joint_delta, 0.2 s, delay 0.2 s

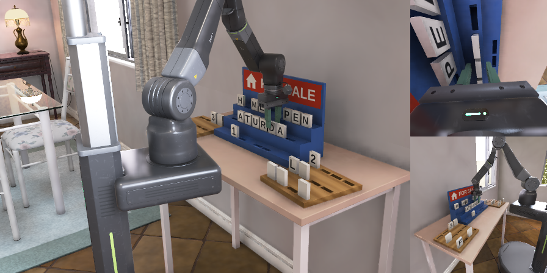R joints -34 48 91 0 42 110, 498 218 892, 0 -1 -100, -97 -25 0, 34. Torso joints 511. Base. Camera -203 -1191 1391, 28 90 -33, 95 -31 -5

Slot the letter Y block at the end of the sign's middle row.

R500492501500507500499 B500500500
